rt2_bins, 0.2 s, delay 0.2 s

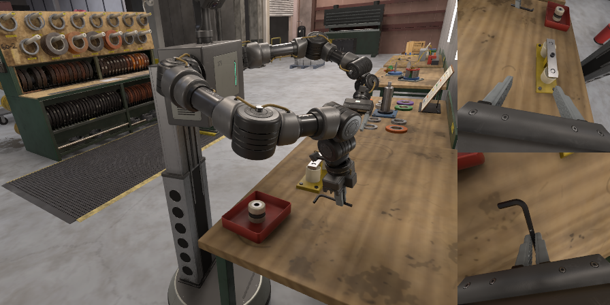R 575 -204 91, 12 23 -96, 34 90 26, 8. L 580 225 187, -22 -67 -71, -95 31 0, 80. Base. Camera 577 -1005 592, -38 83 -40, 92 39 -7

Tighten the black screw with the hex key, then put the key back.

0 129 115 111 114 132 126 255 128 128 128 128 128 128 70 128 128 128
